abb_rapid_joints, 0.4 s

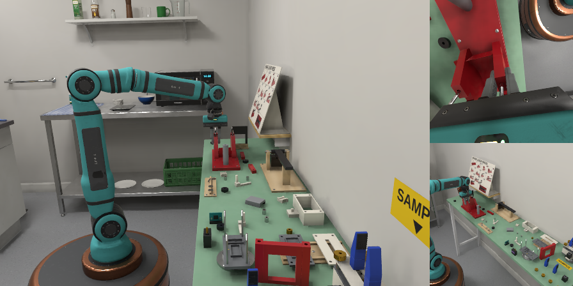R joints -34 -7 110 0 77 -67, 491 287 86, 0 0 -100, -98 -18 0, 18. Camera 761 -1204 490, -17 95 -26, 98 17 -3
MoveAbsJ [-33.8,-7.3,109.8,-0.1,77.1,-66.7], vmax, fine, tool0;
g_MoveTo 17.9;

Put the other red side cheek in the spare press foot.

g_MoveTo 32.9;
